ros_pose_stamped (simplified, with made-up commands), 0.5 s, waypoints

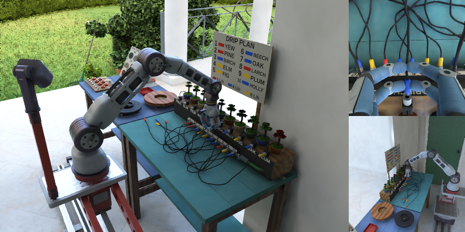R 212 -655 122, -1 -1 -100, 100 -5 0, 0, tips 19 -7 131, 18 7 131, -18 12 130, -18 -11 129. Base. Camera -831 299 915, 73 -50 -46, -56 -83 0
pose: {position: {x: 0.2118, y: -0.6548, z: 0.1220}, orientation: {x: 0.724, y: 0.690, z: -0.004, w: 0.001}}
gripper: {position: 0.0000}
thumb: {thumb_x: 0.0187, thumb_y: -0.0068, thumb_z: 0.1309}
index: {index_x: 0.0184, index_y: 0.0070, index_z: 0.1310}
middle: {middle_x: -0.0184, middle_y: 0.0116, middle_z: 0.1298}
ring: {ring_x: -0.0184, ring_y: -0.0107, ring_z: 0.1293}
base: {forward: 0.0000, left: 0.0000, turn_left: 0.000}

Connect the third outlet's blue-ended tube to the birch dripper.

pose: {position: {x: 0.2105, y: -0.6655, z: 0.1193}, orientation: {x: 0.724, y: 0.690, z: -0.005, w: 0.002}}
thumb: {thumb_x: 0.0186, thumb_y: 0.0091, thumb_z: 0.1185}
index: {index_x: 0.0184, index_y: -0.0170, index_z: 0.1122}
middle: {middle_x: -0.0184, middle_y: -0.0108, middle_z: 0.1140}
ring: {ring_x: -0.0184, ring_y: 0.0111, ring_z: 0.1145}
